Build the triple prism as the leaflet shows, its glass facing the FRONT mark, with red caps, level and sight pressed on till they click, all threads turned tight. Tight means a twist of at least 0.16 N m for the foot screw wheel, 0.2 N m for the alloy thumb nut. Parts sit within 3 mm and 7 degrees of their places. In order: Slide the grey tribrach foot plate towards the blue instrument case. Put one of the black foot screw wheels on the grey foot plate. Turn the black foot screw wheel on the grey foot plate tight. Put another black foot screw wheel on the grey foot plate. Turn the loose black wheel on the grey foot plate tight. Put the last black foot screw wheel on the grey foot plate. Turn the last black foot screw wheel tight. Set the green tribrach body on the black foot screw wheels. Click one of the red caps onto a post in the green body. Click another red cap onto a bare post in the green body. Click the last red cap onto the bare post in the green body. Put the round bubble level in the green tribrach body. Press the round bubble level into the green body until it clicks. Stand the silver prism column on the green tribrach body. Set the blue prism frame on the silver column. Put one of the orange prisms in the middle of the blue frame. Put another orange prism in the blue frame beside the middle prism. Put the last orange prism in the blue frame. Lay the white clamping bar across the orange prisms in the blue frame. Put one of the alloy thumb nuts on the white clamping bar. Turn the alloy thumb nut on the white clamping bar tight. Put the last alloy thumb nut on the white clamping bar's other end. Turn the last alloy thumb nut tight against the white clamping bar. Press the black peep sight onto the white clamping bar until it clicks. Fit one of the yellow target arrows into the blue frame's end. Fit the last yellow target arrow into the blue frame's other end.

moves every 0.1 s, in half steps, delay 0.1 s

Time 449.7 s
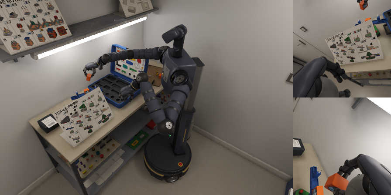C540 R388713575470595506405470507024t515527624i524566625m507566625r490543556l478542551e470694636 L476701487501600500599499484021t515471625i524435625m507435625r490459566l479461560e534699426

R463536527497528499500
R469530526498526497500
R476528528497530492500t504526491m499489496
R481530530495536489500
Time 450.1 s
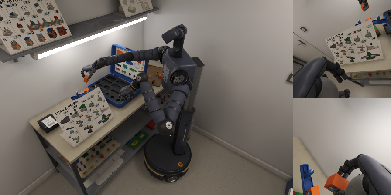C540 R381719581474596510407472525024t515527624i524566625m507566625r490543556l478542551e469696632 L476701487501600500599499484021t515471625i524435625m507435625r490459566l479461560e534699426

R489528527494538487500
R499526523494538487500
R507526517494536487500
R512528514494534487500
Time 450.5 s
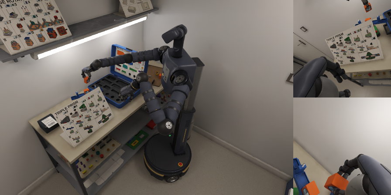C540 R380727586488599510417484554024t516527624i524566625m506566625r490543556l478542551e467696622 L475701487501600500599499484021t515471625i524435625m507435625r490459566l479461560e534699426

R517536510494534487500
R519542507494538487500
R518544502493536490500
R518542498493530493500
